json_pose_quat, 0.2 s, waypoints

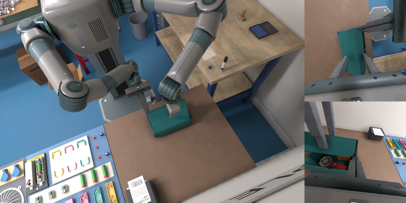R 530 117 108, 81 -1 -59, -1 -100 0, 2. L 573 222 156, -14 0 -99, -99 1 14, 62. Base. Camera 945 94 999, -47 7 -88, 36 92 -12
{"right": {"position": [0.530, 0.117, 0.108], "rotation": [0.001, 0.892, -0.005, 0.453], "gripper": 0.002}, "left": {"position": [0.573, 0.222, 0.156], "rotation": [0.047, 0.702, -0.709, -0.049], "gripper": 0.062}, "base": [0.000, 0.000, 0.000]}

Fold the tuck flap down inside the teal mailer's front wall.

{"right": {"position": [0.529, 0.117, 0.108], "rotation": [0.000, 0.891, -0.006, 0.455], "gripper": 0.003}, "left": {"position": [0.576, 0.221, 0.147], "rotation": [0.092, 0.698, -0.704, -0.093], "gripper": 0.055}}
